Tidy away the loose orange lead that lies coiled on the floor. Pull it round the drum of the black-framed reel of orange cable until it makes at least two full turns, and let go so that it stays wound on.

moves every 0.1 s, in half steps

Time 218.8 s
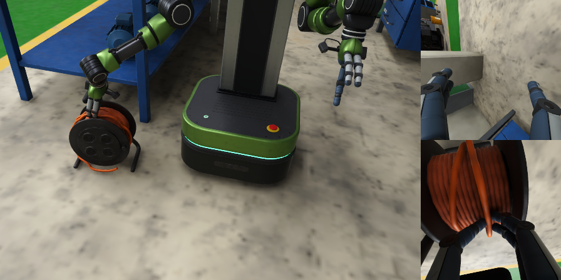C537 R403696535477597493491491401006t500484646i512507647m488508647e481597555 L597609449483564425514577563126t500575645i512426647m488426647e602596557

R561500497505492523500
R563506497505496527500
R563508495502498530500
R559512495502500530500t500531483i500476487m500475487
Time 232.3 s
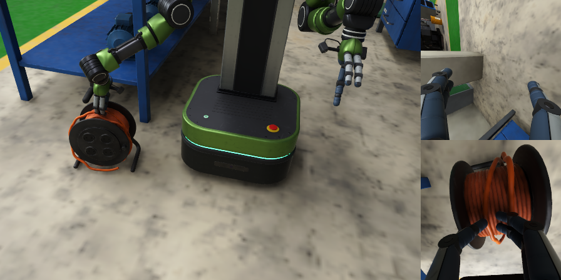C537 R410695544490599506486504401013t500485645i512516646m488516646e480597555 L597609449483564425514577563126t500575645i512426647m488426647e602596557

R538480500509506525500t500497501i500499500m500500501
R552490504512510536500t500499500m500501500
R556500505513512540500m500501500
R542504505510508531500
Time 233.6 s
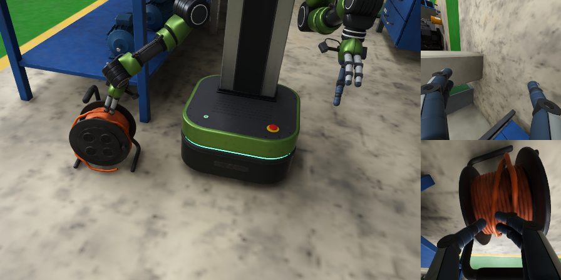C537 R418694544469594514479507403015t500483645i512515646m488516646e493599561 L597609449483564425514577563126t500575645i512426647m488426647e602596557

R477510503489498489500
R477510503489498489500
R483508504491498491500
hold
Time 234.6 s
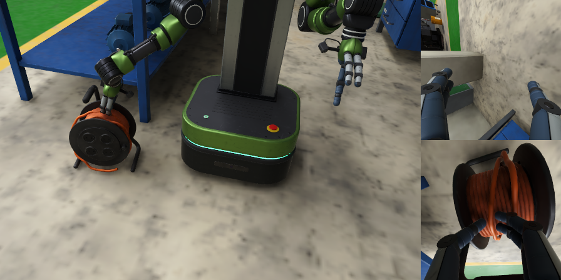C537 R415696545475596508480503402015t500483645i512515646m488516646e490598559 L597609449483564425514577563126t500575645i512426647m488426647e602596557

R498512502
R498512502
R496512502
R496512500
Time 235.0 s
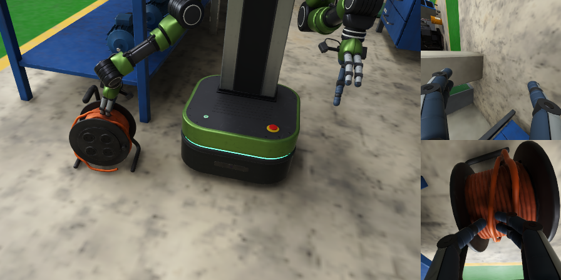C537 R414697545475596508480503402015t500483645i512515646m488516646e488598559 L597609449483564425514577563126t500575645i512426647m488426647e602596557

R500498500i500501501
hold
Ri500503502
hold
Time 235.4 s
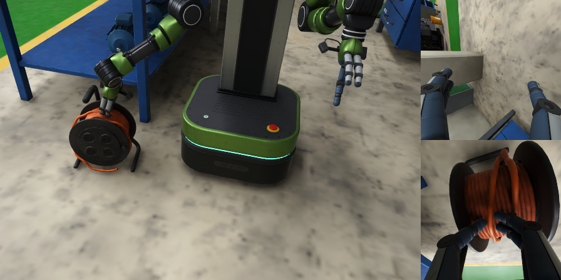C537 R414697545475597508480503402014t500483645i512514646m488515646e488598559 L597609449483564425514577563126t500575645i512426647m488426647e602596557

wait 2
Rt500503500i500498501m500497500
Rt500504500i500496500m500496500
Rt500504500i500495500m500496500
R502502502t500504500i500495500m500495500
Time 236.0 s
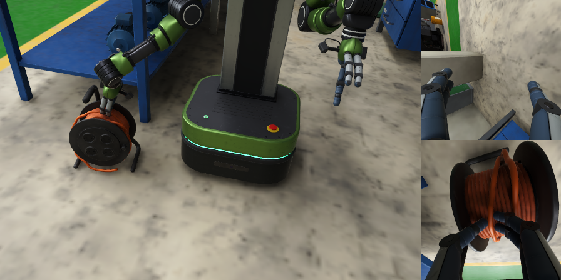C537 R414697545475596508480503402009t500486645i512512647m488512646e489598559 L597609449483564425514577563126t500575645i512426647m488426647e602596557

Rt500504500i500495500m500495500
Rt500505500i500494500m500495500
Rt500501500i500493500m500494500
Ri500492499m500493499
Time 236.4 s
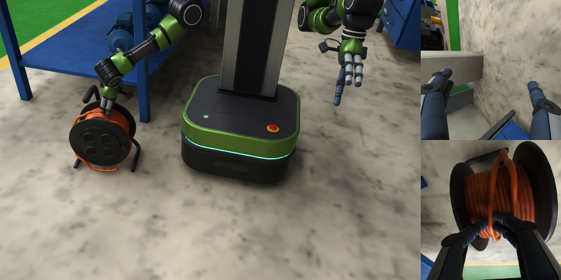C537 R414697545475596508480503402007t500486647i512511648m488509648e489598559 L597609449483564425514577563126t500575645i512426647m488426647e602596557

Ri500491499m500493499
Ri500491499m500492499
Rt500504498i500495498m500497498
Rt500517493i500487494m500488494
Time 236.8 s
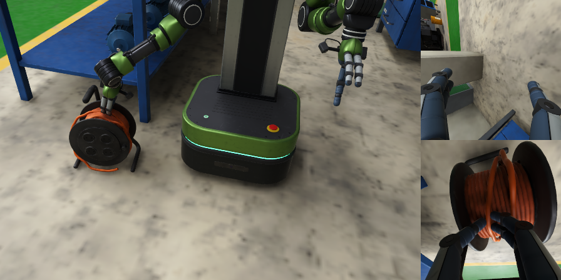C537 R414697545475596508480502402006t500484647i512508648m488507648e489598559 L597609449483564425514577563126t500575645i512426647m488426647e602596557

Rt500529485i500478488m500479488
Rt500537478i500471483m500472484
hold
Rm500472484
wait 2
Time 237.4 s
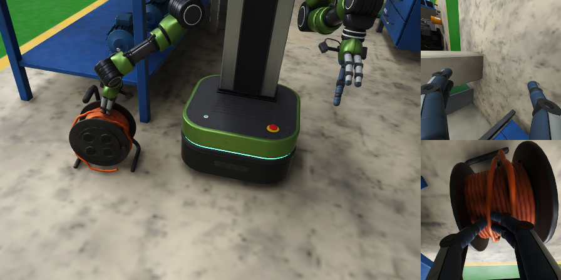C537 R414697545475596508480503402005t500485646i512507648m488507647e489598559 L597609449483564425514577563126t500575645i512426647m488426647e602596557

R518504500503498510500
R536506498506494521500
R553512496507492529500
R559518495506492535500
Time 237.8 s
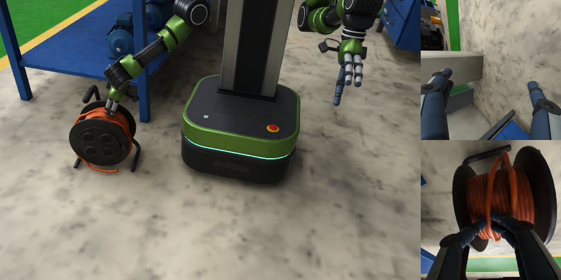C537 R419698544465593509482503402005t500485646i512507648m488507647e493599561 L597609449483564425514577563126t500575645i512426647m488426647e602596557

R559526497504490537500
R559534497502490536500
R557540499502490536500
R553544496500490534500
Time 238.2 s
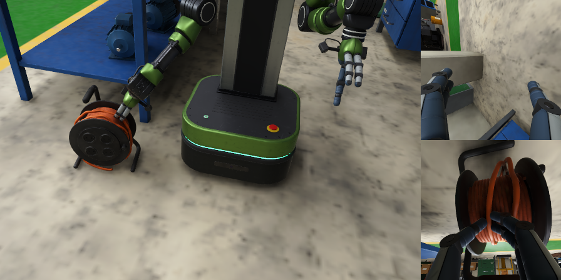C537 R427702543446584509487502401005t500485646i512507648m488506647e499598566 L597609449483564425514577563126t500575645i512426647m488426647e602596557

R550548500500490532500
R544552499501492528500
R540552501501492524500
R532548500500494520500
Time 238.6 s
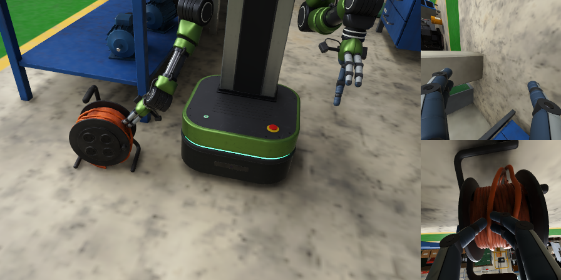C537 R433709543432573507491501400004t500485646i512507648m488506646e497598565 L597609449483564425514577563126t500575645i512426647m488426647e602596557

R522534501501494512500
hold
R504510500500498500500
hold
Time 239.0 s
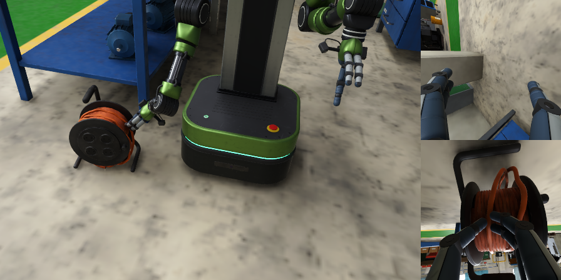C537 R435712543429570506493501400004t500485646i512507648m488506646e494598561 L597609449483564425514577563126t500575645i512426647m488426647e602596557

hold
hold
R500500500500500500500
hold
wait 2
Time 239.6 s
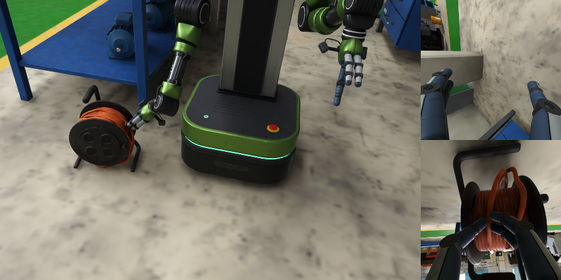C537 R435712543429570506492501400004t500485646i512507648m488506646e494599561 L597609449483564425514577563126t500575645i512426647m488426647e602596557

R500500500500500500500
hold
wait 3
Rt500532481i500476486m500478488
Rt500518491i500490493m500492495
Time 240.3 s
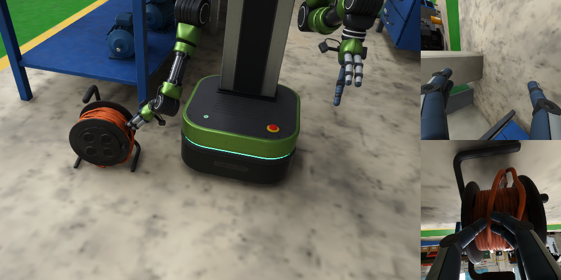C537 R435712543428569506492501400004t500485646i512507648m488506646e494599561 L597609449483564425514577563126t500575645i512426647m488426647e602596557

Rt500502498i500506498m500507500
Rt500496500i500510499m500511501
Rt500495500i500510499m500512501
Rt500495500i500508499m500510501
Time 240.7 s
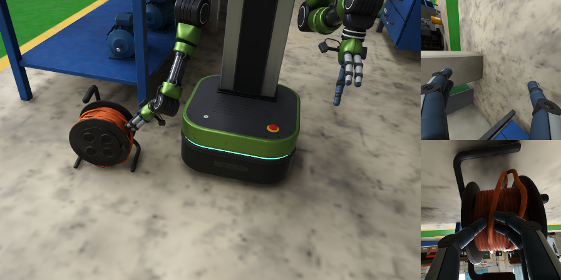C537 R435712543429570506492501400015t500483646i512515646m488515646e494599561 L597609449483564425514577563126t500575645i512426647m488426647e602596557

Rt500498500i500506500m500504500
Rt500501500i500504500m500499500
R502490498499500494500t500503499i500499500
R506476497497500488500t500510497i500493499m500492498
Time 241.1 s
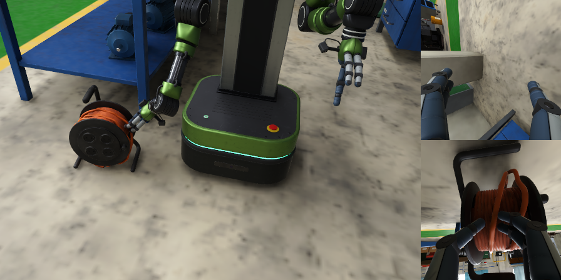C537 R435712543429570506492501400020t500482645i512520646m488518647e494599561 L597609449483564425514577563126t500575645i512426647m488426647e602596557

R509460493496500481500t500501500i500497501m500498500
R509446491497500477500t500500501i500500501m500499500
R495434487495498471500t500496502i500500501m500502501
R474426483494496465500
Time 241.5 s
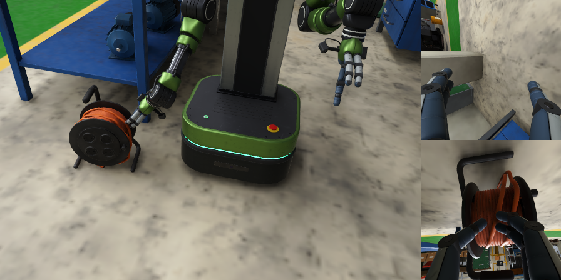C537 R437705542438578505492500400015t500484645i512517647m488515646e500598571 L597609449483564425514577563126t500575645i512426647m488426647e602596557

R450422480491496461500
R434420478491496459500
R423430483491498461500
R415448486492502465500
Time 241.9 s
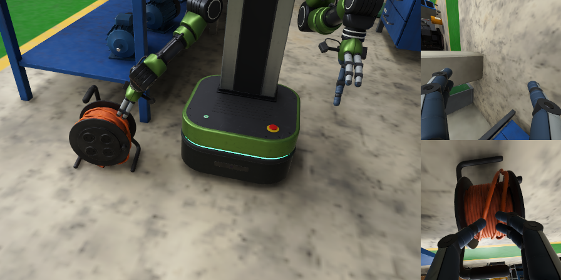C537 R428693538456590500494497400016t500483646i512516647m488516647e505597572 L597609449483564425514577563126t500575645i512426647m488426647e602596557

R408466491492504469500
R402478493491506471500
R408484495493506475500
R420486497492504479500
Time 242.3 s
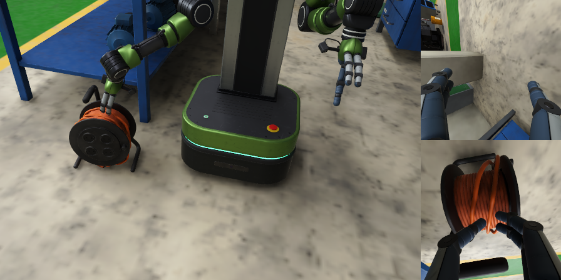C537 R414689536472596496490493401016t500483646i512516647m488516647e495599562 L597609449483564425514577563126t500575645i512426647m488426647e602596557

R442490497496504485500
R466494498
hold
R496498502500500498500
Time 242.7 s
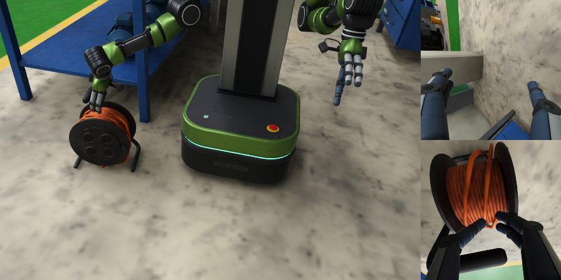C537 R407688536478597495488492401016t500483646i512516647m488516647e488598558 L597609449483564425514577563126t500575645i512426647m488426647e602596557

hold
hold
R498500500498502502500
R490504497493508507500
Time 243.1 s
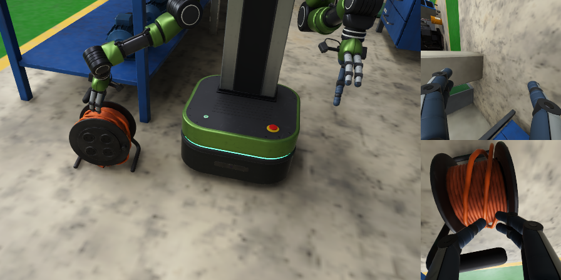C537 R407688536479598495488492401016t500483646i512516647m488516647e487598558 L597609449483564425514577563126t500575645i512426647m488426647e602596557

R483510494486514513500
R475514493484520518500
R473516493482520520500
R480512496486516514500
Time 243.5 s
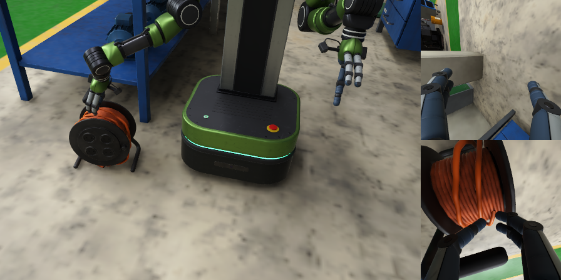C537 R404690535470595490481484403016t500483646i512516647m488516647e487598558 L597609449483564425514577563126t500575645i512426647m488426647e602596557

hold
hold
hold
hold
R500498500
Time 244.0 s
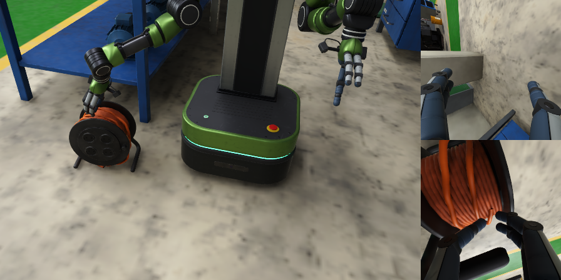C537 R402691535467593487478479405016t500483646i512516647m488516647e487598558 L597609449483564425514577563126t500575645i512426647m488426647e602596557

L500504502
R500496500e509516505 L500514502e500516500
Re513530506 L502526500e500528500
Re519542508 L502536500e500540498
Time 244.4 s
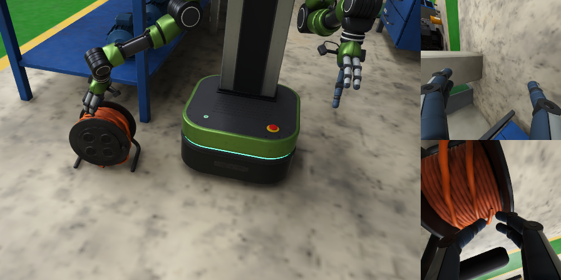C537 R402691534467593487478479405016t500483646i512516647m488516647e488600559 L597612449483564425514577563126t500575645i512426647m488426647e602598557

R500498500e517544508 L502540500e500544498
Re515542508 L500538500e500542500
Re513536506 L500532500e500534500
R500500500 L500522500e500524500
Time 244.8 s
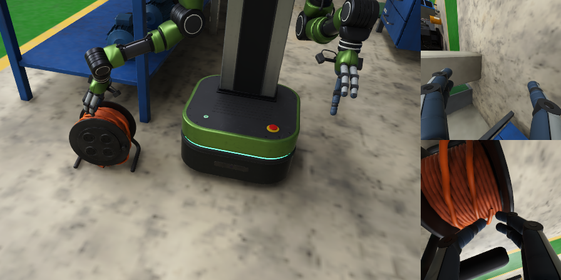C537 R402691534467593487478479405016t500483646i512516647m488516647e490606560 L597617449483564425514577563126t500575645i512426647m488426647e602604557

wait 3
L502500502
hold
hold
Rt500502500i500499500m500499500
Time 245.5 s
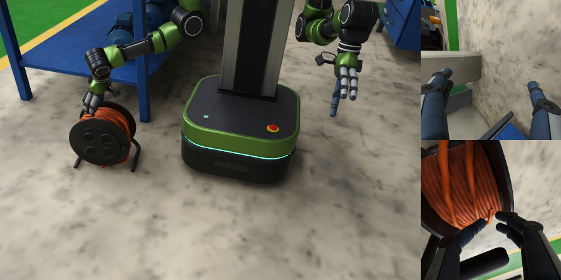C537 R402691534467593488478479405016t500483646i512516647m488516647e491608560 L597618449483564425514577563126t500575645i512426647m488426647e602606557

R498500500502510498500t500503499i500498500m500498500
R494502499505522495500t500511495i500492497m500492497
R490504497507536491500t500503499i500498499m500498499
R490504497507542489500t500509497i500493498m500493498
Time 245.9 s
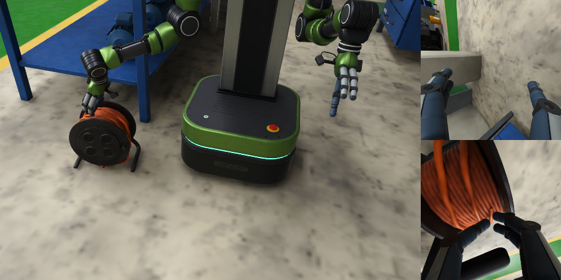C537 R401691534468595494466482408004t500490643i512512645m488511645e487608558 L597618449483564425514577563126t500575645i512426647m488426647e602606557

R488504497508546487500t500497503i500500502m500501502
R488506497508548487500t500502500i500498500m500498500
R488506497510548485500t500495502i500502501m500502501
R488506499510548485500
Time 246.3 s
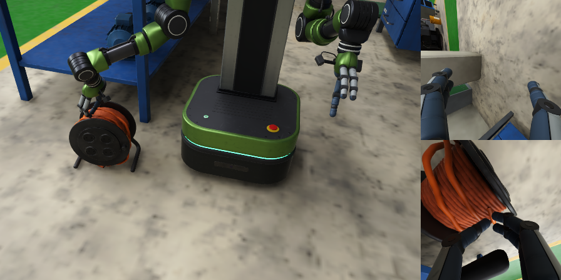C537 R400693534475597505442489419004t500489645i512510646m488510646e477606553 L597618449483564425514577563126t500575645i512426647m488426647e602606557

R488504499510548485500m500502501
R488504499508548487500
R490502497507544489500
R490502499507538489500
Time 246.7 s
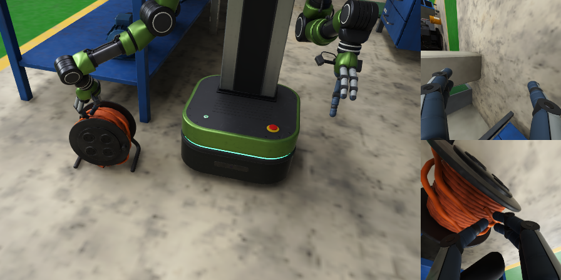C537 R398694534484598515424497435007t500487645i512511646m488512647e465602548 L597618449483564425514577563126t500575645i512426647m488426647e602606557

R494500499505526493500
hold
hold
hold
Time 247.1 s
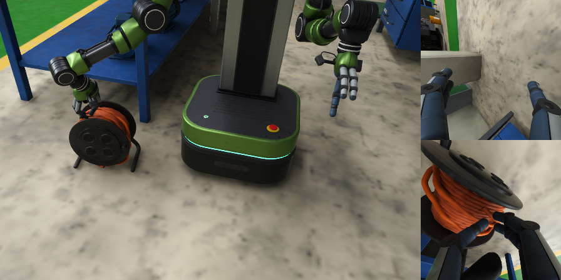C537 R397694534488598518418500442007t500487645i512511646m488512647e459600546 L597618449483564425514577563126t500575645i512426647m488426647e602606557

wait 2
R500502500
R500508502
R500510502
R500512504
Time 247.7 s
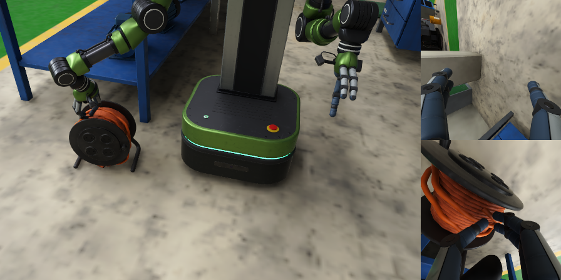C537 R397695534488598518418501442007t500487645i512511646m488512647e458599545 L597618449483564425514577563126t500575645i512426647m488426647e602606557

R498512502
R500512504
R500512502
R500512502
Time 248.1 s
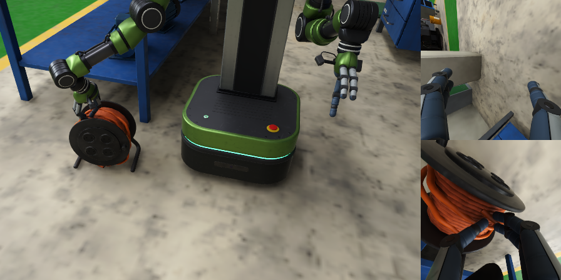C537 R397697534488598518418501442007t500487645i512511646m488512647e457598545 L597618449483564425514577563126t500575645i512426647m488426647e602606557

R498512502
R498512502
hold
R502506502
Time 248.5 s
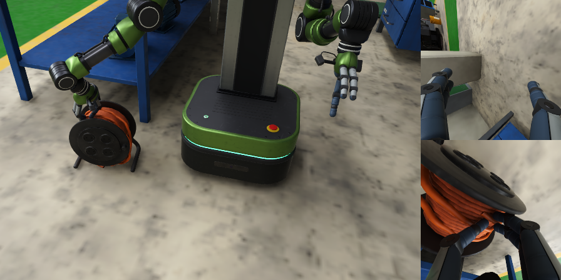C537 R397699535488598518418500442006t500488645i512511646m488511646e455597544 L597618449483564425514577563126t500575645i512426647m488426647e602606557

R502504502t500499501
R502498500
hold
Rt500498501
Rt500498501
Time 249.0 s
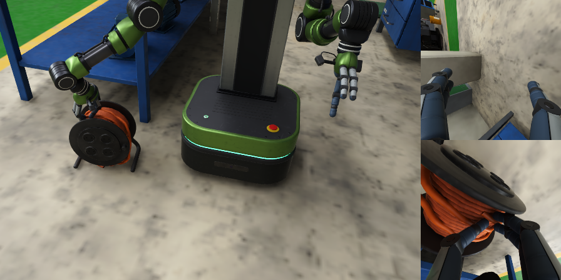C537 R397699534488598518418500442007t500488645i512511646m488512646e455597544 L597618449483564425514577563126t500575645i512426647m488426647e602606557

Rt500498501m500501500
hold
Rt500498501
Rt500504500i500496500m500496500
Rt500505500
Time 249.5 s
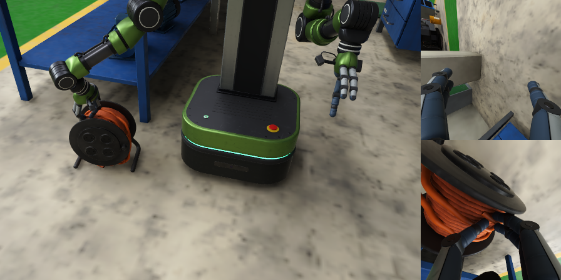C537 R397698534488598518418500442005t500489646i512511646m488512647e455597544 L597618449483564425514577563126t500575645i512426647m488426647e602606557

Rt500505500m500495500
Rt500501500i500495500m500494500
Rm500494499
Ri500494499m500493499
Rt500501499i500493499m500492499
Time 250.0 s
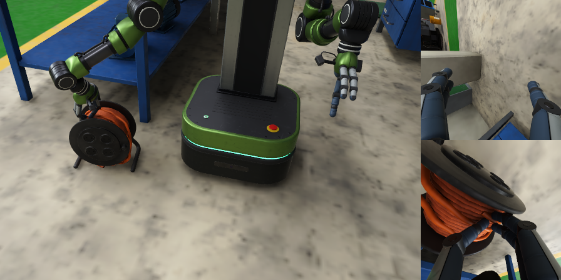C537 R397698534488598518418500442002t500489647i512509648m488506647e455597544 L597618449483564425514577563126t500575645i512426647m488426647e602606557

Ri500498499m500494500
R504502502t500511496i500492497m500495498
Rt500523489i500483492m500487492
Rt500532480i500474486m500480486
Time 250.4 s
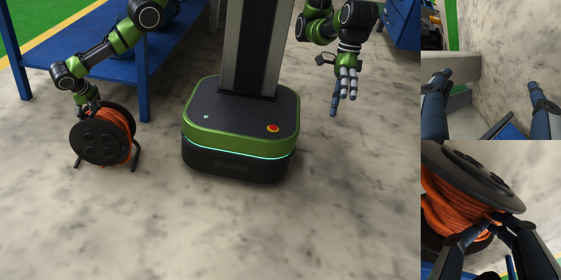C537 R397699535488598518418500442000t500490646i512509647m488499645e455598544 L597618449483564425514577563126t500575645i512426647m488426647e602606557

Rt500533478i500472484m500480487
Rm500483489
Ri500472485m500485490
Rt500530480
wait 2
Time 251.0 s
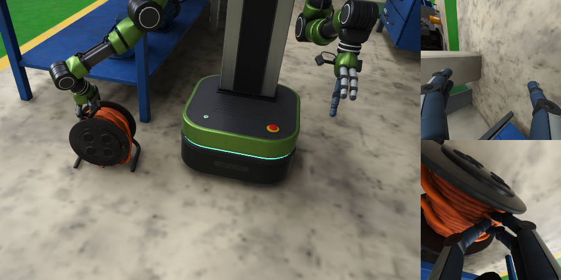C537 R397699535488598518418500442000t500492645i512509647m488495643e455598544 L597618449483564425514577563126t500575645i512426647m488426647e602606557

R516490498502494500500
R533482496504488502500
R549478494505484507500
R557476493507482509500t500528481i500474486m500487491
